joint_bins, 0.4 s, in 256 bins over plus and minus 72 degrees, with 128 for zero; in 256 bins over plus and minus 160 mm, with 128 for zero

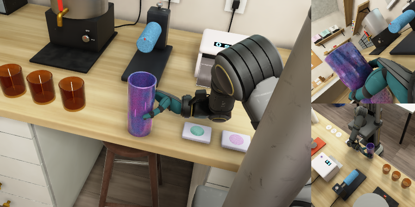R joints -59 44 -33 117 121 94 -62, 311 374 81, -70 70 -10, 71 71 1, 67, tips 13 1 105, 18 81 106, 3 80 105. Torso joints 507. Camera -231 239 575, 75 13 -65, 23 -97 8

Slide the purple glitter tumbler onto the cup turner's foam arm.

127 122 126 130 126 124 133 156 128 142 125 128 119 127 128 122 127 128
